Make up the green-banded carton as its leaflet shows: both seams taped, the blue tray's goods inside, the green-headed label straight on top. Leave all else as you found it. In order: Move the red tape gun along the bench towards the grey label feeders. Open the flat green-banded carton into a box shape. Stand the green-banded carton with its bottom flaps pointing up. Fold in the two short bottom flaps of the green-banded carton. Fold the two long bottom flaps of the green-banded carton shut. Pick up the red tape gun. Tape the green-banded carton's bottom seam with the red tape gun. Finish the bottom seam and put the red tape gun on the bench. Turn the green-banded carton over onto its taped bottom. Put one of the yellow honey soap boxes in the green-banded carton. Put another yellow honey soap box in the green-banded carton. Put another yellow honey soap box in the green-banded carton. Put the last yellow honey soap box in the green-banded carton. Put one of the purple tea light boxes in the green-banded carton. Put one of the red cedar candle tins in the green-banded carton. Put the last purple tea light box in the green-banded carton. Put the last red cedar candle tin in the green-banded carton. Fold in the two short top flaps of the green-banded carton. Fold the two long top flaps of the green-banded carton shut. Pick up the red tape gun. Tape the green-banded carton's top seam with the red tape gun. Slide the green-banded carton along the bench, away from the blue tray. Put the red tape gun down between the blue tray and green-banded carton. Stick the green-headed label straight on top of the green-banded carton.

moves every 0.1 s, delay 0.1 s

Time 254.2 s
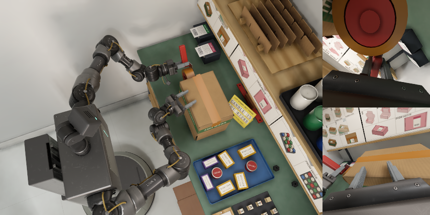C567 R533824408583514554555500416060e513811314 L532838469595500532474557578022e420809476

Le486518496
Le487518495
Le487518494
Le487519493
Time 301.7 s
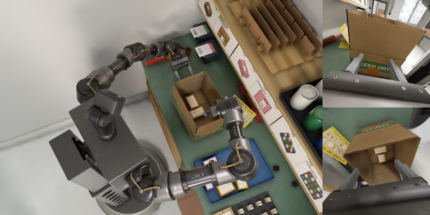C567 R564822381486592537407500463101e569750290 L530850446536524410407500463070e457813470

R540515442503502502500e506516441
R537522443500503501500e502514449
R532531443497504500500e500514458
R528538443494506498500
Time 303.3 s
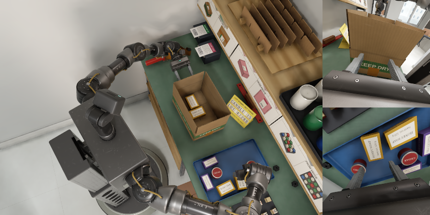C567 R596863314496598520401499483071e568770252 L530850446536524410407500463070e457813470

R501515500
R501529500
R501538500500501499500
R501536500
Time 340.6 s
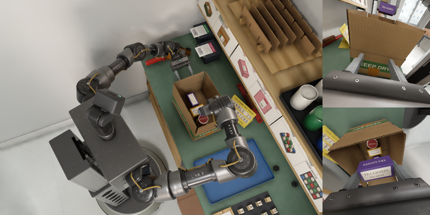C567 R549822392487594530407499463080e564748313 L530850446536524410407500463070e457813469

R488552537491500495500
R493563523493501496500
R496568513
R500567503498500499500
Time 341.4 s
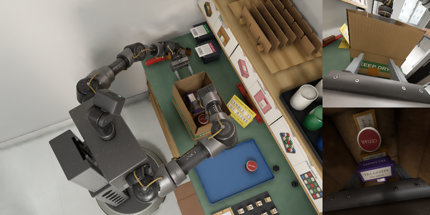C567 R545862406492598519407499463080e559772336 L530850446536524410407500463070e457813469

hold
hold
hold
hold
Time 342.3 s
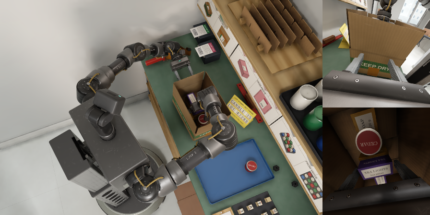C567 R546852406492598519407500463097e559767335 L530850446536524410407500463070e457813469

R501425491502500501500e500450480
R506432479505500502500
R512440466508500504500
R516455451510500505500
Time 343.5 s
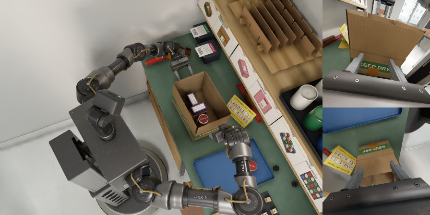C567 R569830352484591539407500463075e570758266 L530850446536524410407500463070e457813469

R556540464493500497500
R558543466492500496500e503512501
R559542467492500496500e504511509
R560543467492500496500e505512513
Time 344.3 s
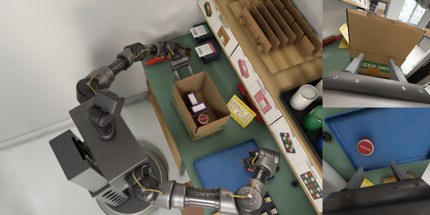C567 R609860327490597521407499463075e573770272 L530850446536524410407500462070e457813469

R517512491497500497500
hold
R500499501
hold
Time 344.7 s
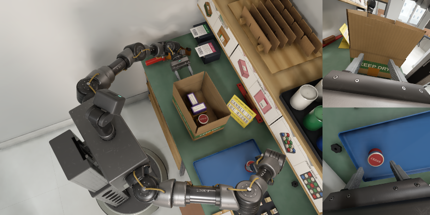C567 R613863324492598519407500463075e573771274 L530850446536524410407500463070e457813469

R501500501
hold
hold
R500514501
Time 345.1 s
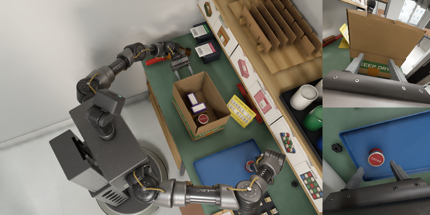C567 R614863324492598519407500463075e573771274 L530850446536524410407500463070e457813469

R500529501
R500539501
R501535501501500500500
R500530500
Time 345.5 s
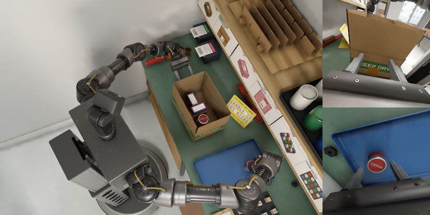C567 R614876325492598519407500462075e574779277 L530850446536524410407500463070e457813469

R500524500
R500514500
R500506500
R500501500
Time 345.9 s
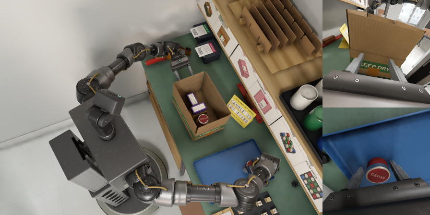C567 R614881325492598520407500463075e574783278 L530850446536524410407500463070e457813469

R500500500500501500460
R500500500500500500460
R500500500500500500460
R500500500500500500460
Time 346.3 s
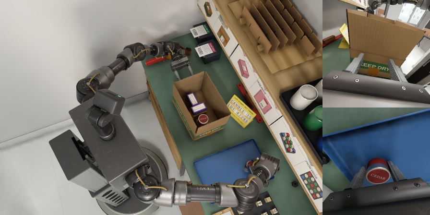C567 R614881325492598520407500463057e574783278 L530850446536524410407500463070e457813469

R500500500500500500490
R500500500500500500490
R500500500500500500490
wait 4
R500482500
R498464501
R491449505501500501500
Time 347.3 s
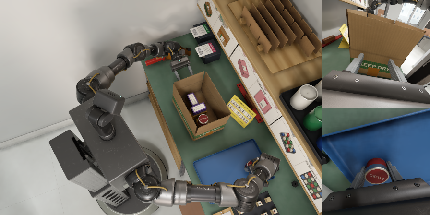C567 R614878325492598520407500463057e574779276 L530850446536524410407500463070e457813469

R479449512503500502500
R468450523505500503500
R460451534507500503500
R456452541508500504500
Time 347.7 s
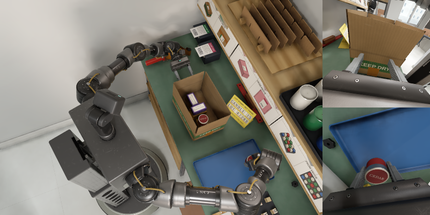C567 R606859331491597524407500463057e573769270 L530850446536524410407500463070e457813469

R455452543509500504500
R455452543509499505500
R455452543509499505500e497482503
R455454544508499505500
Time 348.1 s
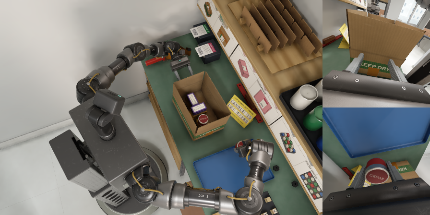C567 R590841347487593534407501463057e571763269 L530850446536524410407500463070e457813469

R456457545507500504500
R457464548
R458472550
R460481553499500499500
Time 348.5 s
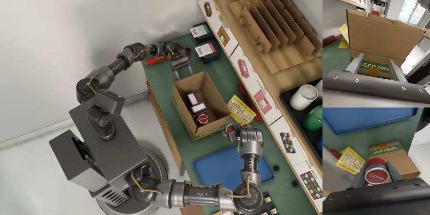C567 R573825367483590541407500463057e571757278 L530850446536524410407500463070e457813469

R461486556497500499500
R461490557496500498500e488482566
R462492556495500498500
R462494556495500497500
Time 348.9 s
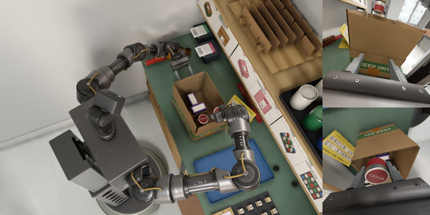C567 R561821386485591537407500463057e568751301 L530850446536524410407500463070e457813469

R463498554495500497500
R466509550494500497500
R468523546493500496500
R472538541492500496500
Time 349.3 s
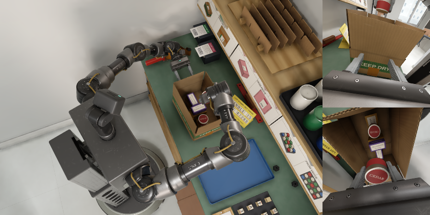C567 R547824408488595528407499463057e558750327 L530850446536524410407500463070e457813469

R476547535492500496500
R484557524494500497500
R491562513496500498500
R498562504
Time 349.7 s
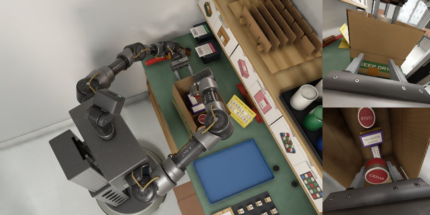C567 R540841419492598520407500463057e550761345 L530850446536524410407500463070e457813469

R501556500
R501543499
R500528499501500500517
R500514499
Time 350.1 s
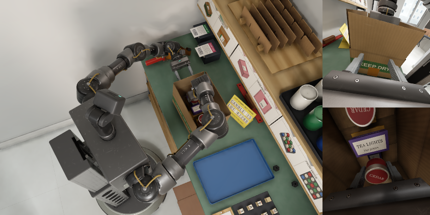C567 R540861420492598519407499463057e550772348 L530850446536524410407500463070e457813469

R500506499
hold
hold
hold
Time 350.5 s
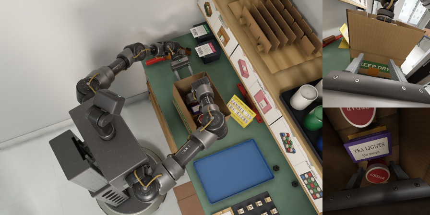C567 R540863420492598520407500463074e550774348 L530850446536524410407500463070e457813469

R500471500
R501443499
R503425496
R506428488502500501500
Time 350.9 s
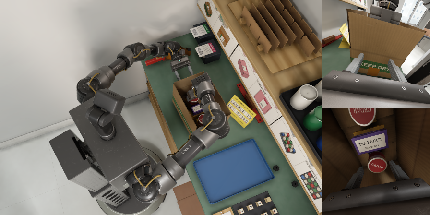C567 R540847419492598520407500463074e550763345 L530850446536524410407500463070e457813469

R515437477505500502500
R524447465507500503500
R532460453508500504500
R536470447509500505500e536489424
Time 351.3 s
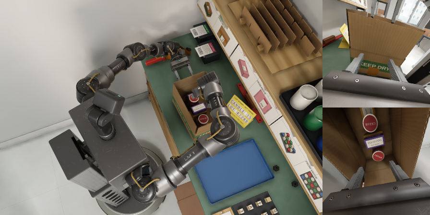C567 R547825408489595528407501463074e559751327 L530850446536524410407500463070e457813469

R539483442508500504500
R541493439507500504500
R542500437506500503500
R542502436506500503500 L500498500
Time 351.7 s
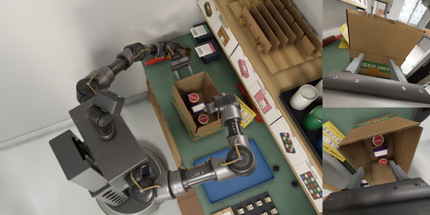C567 R563821382485591539407501463074e569752297 L530850446536524410407500463070e457813469

R542503436505500503500 L499488501e499483507
R539503441505502504536 L498477503499500502539e496470513
R528501462504514510500 L497477507492498515500e486470518
R515500484503528517500 L495485507485497529500e480485515
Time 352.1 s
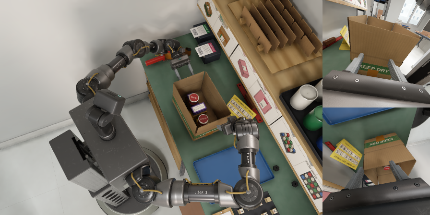C567 R575822363482587545405497468074e571758271 L530844447536523410408493462078e456805473

R506499501502537523500 L494491507480497538500e480496512
R504498506502539525500 L494492507480497541500e486501506
R505498505502538526500 L495491505481497542500
R505498503502537527500 L496490502483496542500
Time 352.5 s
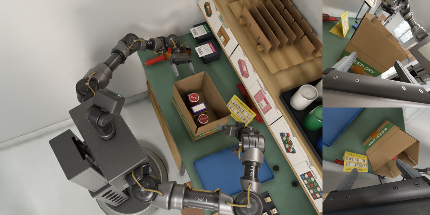C567 R577821364481580557407467515110e571766264 L528841449528518406428440467109e450804477

R505497503502535528500 L496490501484496542500
R505497504503534530500 L496490501484496542500
R505497504503533531500 L496489501485497542500
R505498504502533533500e497517485 L496489499486497542500
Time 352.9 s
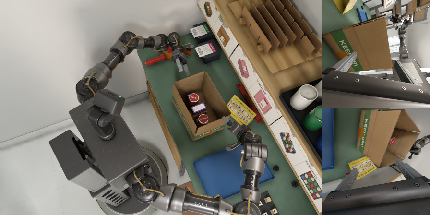C567 R579820365482568571447433551110e570774258 L526836450523514404481404482109e447802478

R505497503502531534500 L496487497487497542500
R505497503502529534500 L495488496487496542500
R505497503502528535500 L495487495488495542500
R505497503502527536500 L495487494489495543500
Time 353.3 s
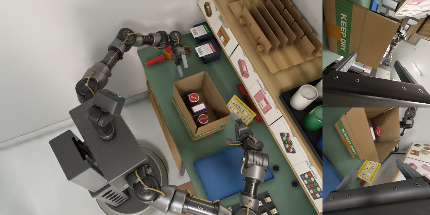C567 R581819366482559579496419559110e569780253 L525832448521512403530405495109e445797481

R505497503502526538500 L494486493490494543500
R505497503503525539500 L494484492490493544500
R505497502503523539500 L492484491491492543500
R505497502503522540500 L491483491492491543500
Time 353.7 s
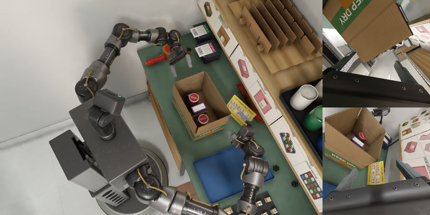C567 R583818367483546587553429547110e567788249 L522827445523513403577436509109e439790484

R505496503503520542500 L489482491492489543500
R505497503503518542500 L487482491493486542500
R505497502503516542500e495516494 L483482492493483541500
R505497502503515541500 L481481494495481538500
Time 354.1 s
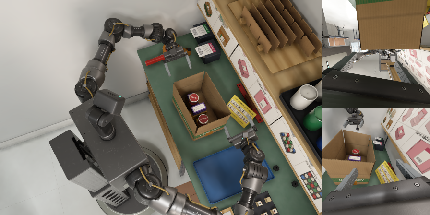C567 R585817368484532593591468526110e565795247 L518820442530520407595487528109e428785487

R503497501502510528500 L485487497497486525500
L493494499499494511500
hold
hold
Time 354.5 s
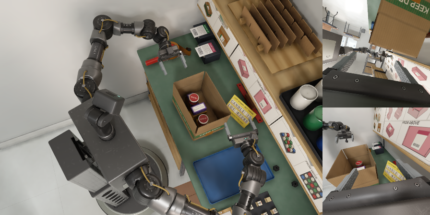C567 R586817369485526596598491517110e564797246 L514817441536526411591510540109e420782488

hold
hold
hold
hold
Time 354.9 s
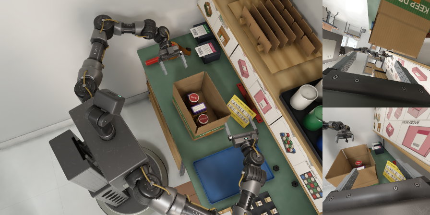C567 R586817369485526596598491518110e564797246 L514817441536526410591509539109e420782488

hold
R501500502 L500500501 B499500499
R501499503 L500500502 B498500497
R502499505500499500500 L501500504500499500500 B496500495
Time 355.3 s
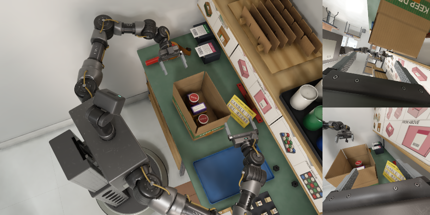C567 R586817368486526596598491517110e564798246 L514817441536526410592509539109e420782488

R504500506 L503500505 B494500493
R505500509 L503499507 B492500492
R506500512500499500500 L503499508500499500500 B491500490
R507499515500498500500 L503499510500498500500 B489500488
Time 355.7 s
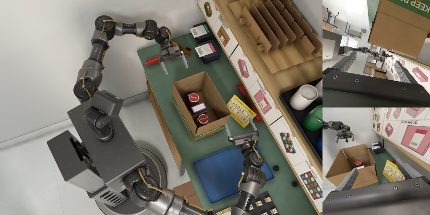C567 R587817366487526596598491516110e561798245 L515817440535526410592509538109e422782487

R508500518500498500500 L503500512 B488500486
R508500520500498500500 L502500514500498500500 B487500485
R508500523500498500500 L502500516500497500500 B486500484
R510499525500497500500 L502500517500497500500 B485500483
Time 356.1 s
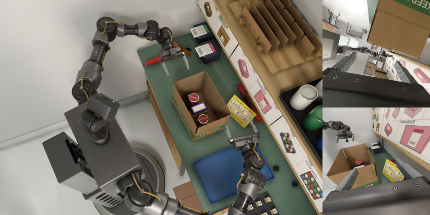C567 R587817364488526596598491515110e557798246 L517817439534526410592510537109e424782484

R509499527500497500500 L501500519500497500500 B484500482
R510499528500497500500 L501500520500496500500 B483500481
R510500530500497500500 L501500521500496500500 B482500480
R510500531500497500500 L501500521500496500500 B482500479
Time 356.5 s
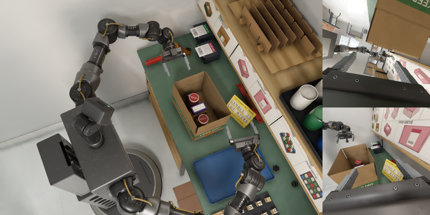C567 R588817363488526596599491515110e551797248 L518817438533526409593510536109e426782481

R510499532500496500500 L500499521500496500500 B482500480
R510500533500496500500 L500500522500496500500 B483500480
R510500534500496500500 L499500523500496500500 B483500480
R508500533500496500500 L498500523500496500500 B483500480
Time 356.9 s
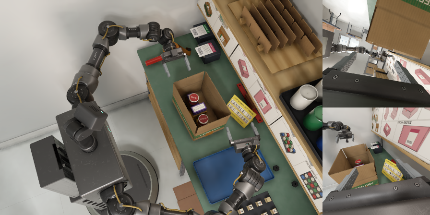C567 R588817362488525596599491514110e544795253 L518817438533526409593510536109e428782477

R508500532500496500500 L498500521500496500500 B484500482
R507500531500497500500 L497500520500496500500 B485500483
R507499531500497499500 L498500520500496500500 B486500484
R507501529499497500500 L497500520500496500500 B486500485
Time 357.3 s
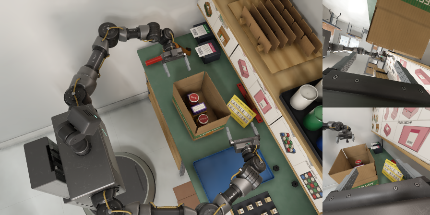C567 R588817363488525596599491515110e537791262 L518817438533526409593510536109e427781475

R506499527500497500500 L497499518500496500500 B488500486
R505500525500497500500e494493546 L496500516500497500500 B489500488
R504500523500497500500 L496500514500497500500 B491500490
R503501521 L496500513500497500500 B492500492
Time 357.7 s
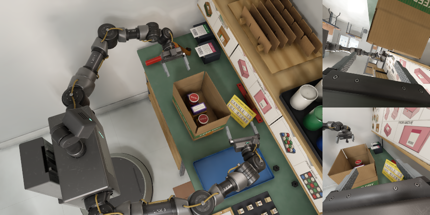C567 R587817364487525596598491516110e529788274 L517817439534526410592510537109e427781473

R502500518500498500500e492502537 L496500512 B494500493
R501499515e493504527 L496500510500498500500 B495500495
R500500511500498499500e494506521 L496500507
R499500509e494504518 L495500505500498500500
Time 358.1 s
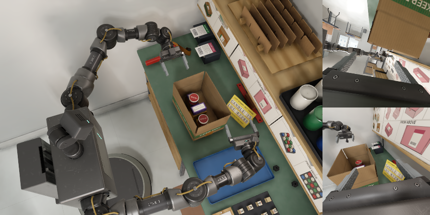C567 R587816367486526596598491517110e524789283 L515817440535526410592510538109e425781473

R498501507500499500500e494504517 L495500504
R498500506e492505519 L496500503
R499500503e495505512
Re497502507
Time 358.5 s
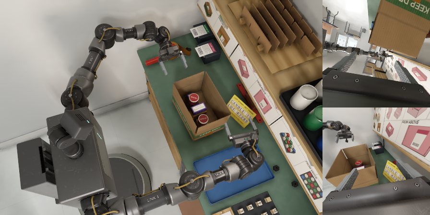C567 R586816369485526595598491518110e522791290 L514817442536526410591510539109e423781473

hold
hold
hold
hold
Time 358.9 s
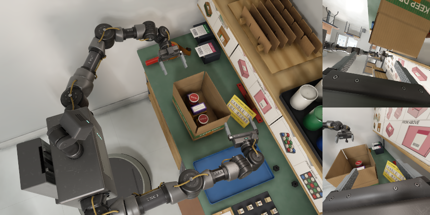C567 R586817369485526596598491518110e522791290 L514817442536526410591510539109e423781473

R500501500 L500501500
R500506499e500507500 L500506500e500507500
R500515499e500515500 L500515499e500516500
R500524500e500524500 L500524500e500524500
